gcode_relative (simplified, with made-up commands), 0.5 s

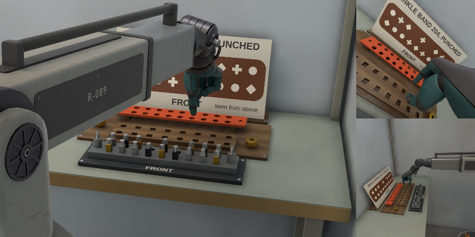R 795 152 89, 4 1 -100, 93 36 4, 11, tips 15 26 122, 15 68 123, 6 36 87, -9 31 78, -18 32 70. Base. Camera -280 -465 604, 78 48 -41, 53 -84 3

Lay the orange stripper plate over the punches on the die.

G91 G1 X61.9 Y68.8 Z-12.1 A-0.8 B2.0 C0.7 S11.0
